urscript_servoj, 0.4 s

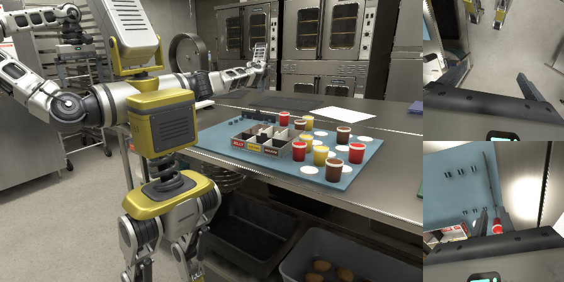R joints 70 89 -40 41 -114 109 -64, 222 -749 184, 0 0 -100, 19 -98 0, 26. L joints 145 38 -94 115 -38 98 -100, 256 115 347, 0 0 -100, 0 100 0, 110. Torso joints 432. Base. Camera -755 360 465, 74 -57 -36, -63 -78 -6
servoj([1.2250, 1.5596, -0.6933, 0.7139, -1.9936, 1.9073, -1.1103]) # right
rq_move(194) # right
servoj([2.5315, 0.6672, -1.6372, 2.0096, -0.6597, 1.7184, -1.7501]) # left
rq_move(0) # left
set_torso([0.432])
set_base([0.000, 0.000, 0.0000])

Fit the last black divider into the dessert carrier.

servoj([1.2203, 1.5683, -0.6960, 0.7161, -1.9839, 1.9046, -1.1128]) # right
servoj([2.5300, 0.6645, -1.6376, 2.0078, -0.6607, 1.7177, -1.7500]) # left
set_base([0.000, 0.000, 0.0154])
